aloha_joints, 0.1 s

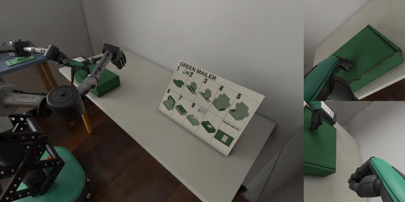R joints 86 53 -72 87 95 -49 -40, 638 -184 981, 35 2 -94, 43 88 18, 0, tips 15 44 124, 22 52 126, 5 50 125, -12 50 122, -28 53 109. L joints 73 29 -75 115 35 -96 78, 476 13 893, -3 0 -100, -100 -5 3, 96, tips 15 12 123, 21 -105 124, 4 -106 125, -13 -107 121, -28 -103 103. Torso joints 227. Base. Camera 149 -911 1477, 54 52 -66, 69 -72 1
[1.273, 0.507, -1.300, 2.007, 0.618, -1.668, 1.368, 1.00, 0.015, 0.012, 0.123, 0.021, -0.105, 0.124, 0.004, -0.106, 0.125, -0.013, -0.107, 0.121, -0.028, -0.103, 0.103, 1.494, 0.922, -1.249, 1.519, 1.659, -0.857, -0.700, 0.00, 0.015, 0.044, 0.124, 0.022, 0.052, 0.126, 0.005, 0.050, 0.125, -0.012, 0.050, 0.122, -0.028, 0.053, 0.109, 0.227, 0.000, 0.000, 0.000]

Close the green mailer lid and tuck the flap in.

[1.285, 0.507, -1.288, 2.002, 0.657, -1.676, 1.360, 1.00, 0.015, 0.012, 0.123, 0.021, -0.105, 0.125, 0.005, -0.099, 0.126, -0.013, -0.107, 0.121, -0.028, -0.104, 0.102, 1.494, 0.921, -1.250, 1.519, 1.659, -0.857, -0.700, 0.00, 0.016, 0.054, 0.120, 0.021, 0.044, 0.123, 0.005, 0.047, 0.123, -0.012, 0.050, 0.122, -0.028, 0.054, 0.109, 0.227, 0.000, 0.000, 0.000]
